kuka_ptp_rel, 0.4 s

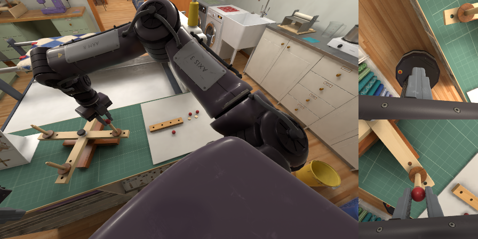R joints 111 5 -118 70 -73 28 137, 561 -30 210, -1 0 -100, 28 -96 0, 22. L joints 140 60 -128 127 -82 22 0, 384 266 263, 0 0 -100, 50 -86 0, 0. Torso joints 774. Base. Head -44 54. Camera 109 -48 656, 42 -41 -81, -69 -72 0

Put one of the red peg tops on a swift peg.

R: PTP_REL {A1 -0.81, A2 0.10, A3 -0.05, A4 0.21, A5 0.52, A6 -0.80, A7 0.31}
R: GRIP(0.0)
L: PTP_REL {A1 0.01, A2 0.05, A3 -0.02, A4 0.01, A5 -0.01, A6 -0.02, A7 -0.03}
